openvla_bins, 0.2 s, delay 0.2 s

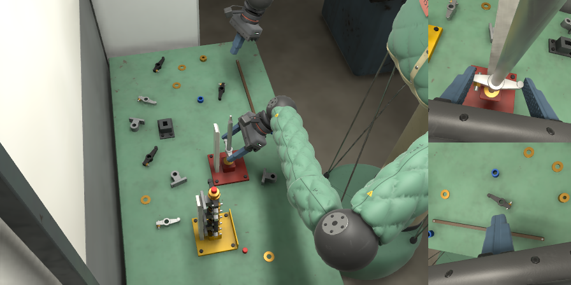R 70 -319 1498, -36 70 61, -52 -70 49, 0. L 46 15 1342, -71 51 49, -18 -80 57, 73. Base. Camera 1981, 0 -58 -82

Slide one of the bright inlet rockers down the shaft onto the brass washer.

128 128 128 128 128 128 0 128 134 137 128 128 128 145 128 128 128
